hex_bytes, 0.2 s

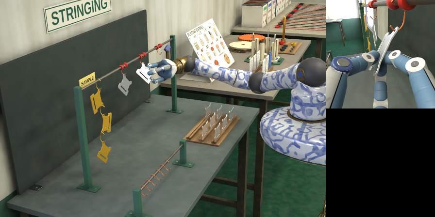R -78 570 1758, -66 -8 -75, -66 52 53, 0, tips 0 -9 147, 6 4 146, -6 4 146. Base. Camera 855, -1 38 92, 100 4 0

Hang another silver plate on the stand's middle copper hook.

82E8A57EA7B2748513FFF800800800800800800800800800800800800
